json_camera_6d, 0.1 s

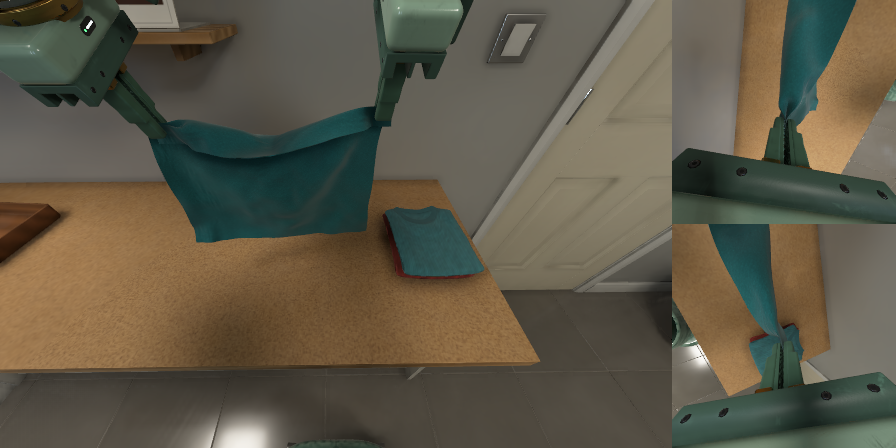R 60 -145 278, -2 38 92, 0 -92 38, 3. L -235 -128 289, 0 38 93, 1 93 -38, 3. Base. Head 0 46. Camera 1265, 0 -70 -72
{"right": {"position": [0.060, -0.145, 0.278], "rotation": [-1.000, -0.006, -0.018, -0.002, -0.925, 0.381], "gripper": 0.003}, "left": {"position": [-0.235, -0.128, 0.289], "rotation": [1.000, -0.008, 0.004, 0.009, 0.925, -0.379], "gripper": 0.003}, "base": [0.000, 0.000, 0.000], "head": [0.001, 0.799]}

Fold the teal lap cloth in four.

{"right": {"position": [0.057, -0.158, 0.298], "rotation": [-1.000, -0.012, -0.013, 0.006, -0.934, 0.358], "gripper": 0.003}, "left": {"position": [-0.240, -0.135, 0.313], "rotation": [1.000, -0.009, 0.003, 0.009, 0.931, -0.365], "gripper": 0.004}, "base": [0.000, 0.000, 0.000], "head": [0.001, 0.798]}
